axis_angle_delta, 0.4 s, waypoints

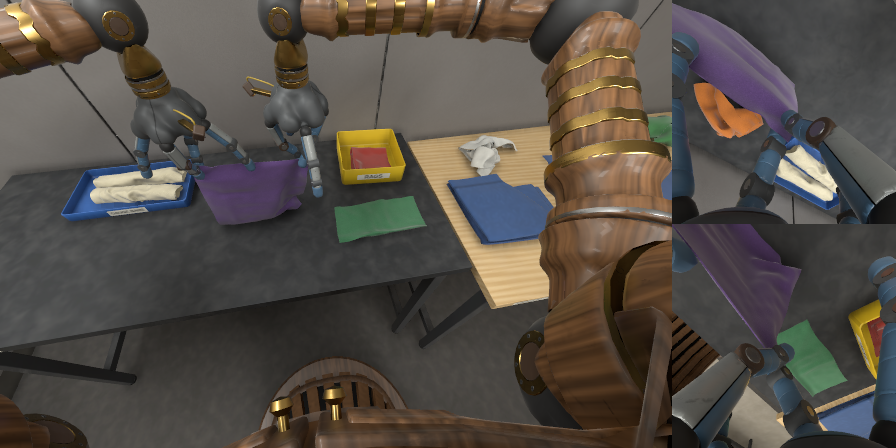R 613 -18 231, 1 0 -100, 19 -98 0, 0, tips 0 3 175, 115 0 177, -16 -7 175, -115 0 177. L 608 221 237, 0 0 -100, -100 7 0, 0, tips 0 9 182, 116 0 177, -2 -8 183, -116 0 177. Base. Head -10 54. Camera 109 -11 648, 58 -10 -81, -17 -99 0

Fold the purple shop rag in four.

right position: -4.1 -0.3 -3.0; rotation: 0.35 0.40 0.85 0.2; thumb: 0.0 0.6 -0.4; index: 0.0 0.0 0.0; middle: 1.6 -1.2 -0.7; ring: 0.0 0.0 0.0
left position: -4.1 -0.3 -3.0; rotation: 0.07 0.05 1.00 3.1; thumb: 0.0 -1.6 -1.0; index: 0.0 0.0 0.0; middle: 0.2 2.5 -1.3; ring: 0.0 0.0 0.0
base: 0.0 0.0 0.0
